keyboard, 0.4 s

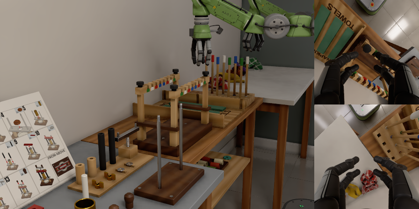R 536 264 2133, -3 100 -2, -90 -3 -44, 33, tips 18 -25 147, 18 25 147, -18 24 146, -18 -25 147. L 176 238 1538, 0 100 -1, 18 -1 -98, 38, tips 19 27 147, 18 -27 147, -18 -27 147, -18 27 147. Base. Camera 1301, 0 26 96, 100 2 0

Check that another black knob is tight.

R> x1 L> d1 f8 w1 x1
